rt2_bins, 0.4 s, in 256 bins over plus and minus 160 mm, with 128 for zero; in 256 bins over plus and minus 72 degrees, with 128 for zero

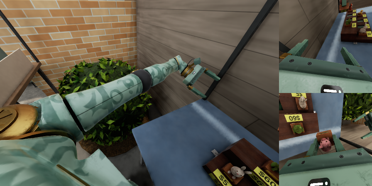R 544 -244 1013, 18 48 -86, 25 82 51, 46. L 686 -15 977, -2 -95 -31, -86 18 -47, 110. Base. Camera 175 50 1280, 58 44 -68, 60 -80 0

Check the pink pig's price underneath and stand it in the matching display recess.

0 80 57 126 109 138 121 172 128 128 128 128 128 128 0 128 128 128
